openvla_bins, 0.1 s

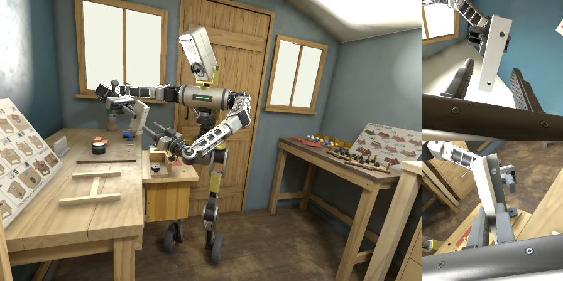R -323 -110 876, 79 55 -26, -47 27 -84, 11. L -250 -55 843, -80 -54 26, -46 27 -85, 52. Base. Camera 1251, 10 -96 -25

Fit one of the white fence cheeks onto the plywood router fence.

128 128 128 128 128 128 0 121 124 130 128 128 128 122 128 128 128
